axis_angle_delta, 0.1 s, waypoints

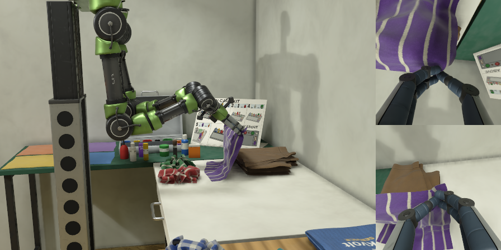R 592 -127 1009, 74 0 -67, 0 -100 0, 0, tips 0 -5 145, 12 2 146, -12 6 147. L 591 98 1012, 74 0 -67, 0 100 0, 0, tips 0 5 145, 12 -4 145, -12 -6 146. Base. Camera 161 -1779 1326, 13 98 -17, 99 -13 -2

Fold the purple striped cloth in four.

right position: -1.1 -0.1 3.9; rotation: -0.03 -1.00 0.00 7.6; thumb: 0.0 3.1 -2.2; index: 0.0 -2.4 -1.5; middle: 0.0 -2.6 -1.6
left position: -1.2 0.1 3.8; rotation: 0.00 -1.00 0.00 7.1; thumb: 0.0 -3.1 -2.1; index: 0.0 1.9 -1.2; middle: 0.0 2.6 -1.5
base: 0.0 0.0 0.0
